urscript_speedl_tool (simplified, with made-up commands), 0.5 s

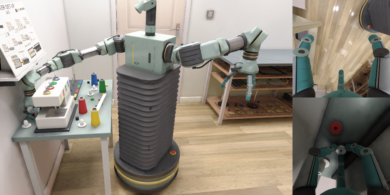R -624 684 1029, 0 100 0, 99 0 12, 24, tips 0 -20 146, 17 10 146, -18 10 146. L 456 397 877, 0 100 0, -85 0 53, 142, tips 0 82 147, 71 -41 147, -71 -41 147. Base. Camera 698, 2 46 89, 100 -3 0

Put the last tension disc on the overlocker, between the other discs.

right: speedl(in_tool([0.005, -0.002, -0.009, 0.00, -0.13, -0.02]), a=5)
right: rq_move(239)
right: set_thumb([0.000, 0.002, -0.001])
right: set_index([0.000, 0.000, 0.000])
right: set_middle([0.000, 0.000, 0.000])
left: speedl(in_tool([0.000, 0.000, 0.000, 0.00, 0.00, 0.00]), a=5)
left: rq_move(0)
left: set_thumb([0.000, 0.000, 0.000])
left: set_index([0.000, 0.000, 0.000])
left: set_middle([0.000, 0.000, 0.000])
set_base([0.000, 0.000, 0.000])
